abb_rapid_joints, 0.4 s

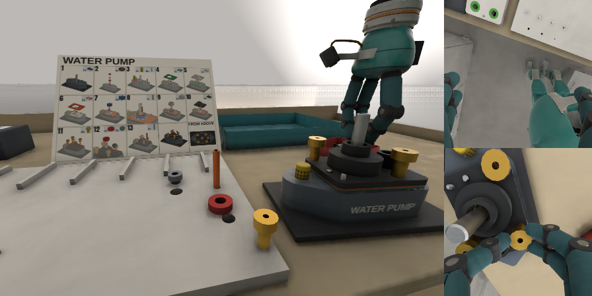R joints 51 104 -38 122 104 -84 73, 344 -395 113, -1 0 -100, 80 -60 -1, 16, tips 0 -17 145, 12 16 146, -12 17 146. L joints 138 85 -82 101 -51 115 -37, 344 276 398, 0 0 -100, 0 -100 0, 126, tips 0 75 145, 12 -74 147, -12 -74 147. Torso joints 472. Base. Head -29 18. Camera 190 -44 187, 83 -45 -31, -48 -88 0
T_ROB_R: MoveAbsJ [51.3,104.1,-37.8,121.6,103.5,-84.2,73.1], vmax, fine, tool0;
T_ROB_R: g_MoveTo 16.2;
T_ROB_R: Set_thumb [0.0,-16.6,144.7];
T_ROB_R: Set_index [11.5,16.0,145.7];
T_ROB_R: Set_middle [-11.5,17.5,146.4];
T_ROB_L: MoveAbsJ [138.2,84.6,-82.4,100.6,-50.8,114.6,-36.7], vmax, fine, tool0;
T_ROB_L: g_MoveTo 126.1;
T_ROB_L: Set_thumb [0.0,75.1,145.4];
T_ROB_L: Set_index [11.5,-74.1,146.5];
T_ROB_L: Set_middle [-11.5,-74.1,146.5];
Set_torso [472.2];
Set_base [0.0,0.0,0.0];
Set_head [-28.6,18.3];

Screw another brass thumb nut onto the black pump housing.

T_ROB_R: MoveAbsJ [51.1,104.4,-37.8,121.7,103.7,-83.9,81.8], vmax, fine, tool0;
T_ROB_R: g_MoveTo 1.6;
T_ROB_R: Set_thumb [0.0,-5.5,140.2];
T_ROB_R: Set_index [11.5,8.3,142.7];
T_ROB_R: Set_middle [-11.5,7.0,142.4];
T_ROB_L: MoveAbsJ [138.2,84.7,-82.4,100.7,-50.8,114.5,-36.7], vmax, fine, tool0;
Set_head [-28.4,18.2];
